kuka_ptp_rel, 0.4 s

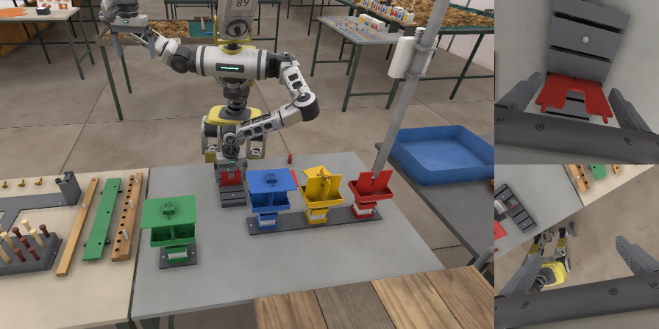R joints 167 56 -125 101 -46 115 -138, 301 -300 1317, 0 0 -100, 0 -100 0, 110. L joints 84 20 -111 100 80 -68 99, 388 46 863, 0 0 -100, 28 -96 0, 100. Torso joints 467. Base. Camera 1296 199 1651, -79 -8 -61, -12 99 3

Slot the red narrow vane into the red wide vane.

L: GRIP(71.3)
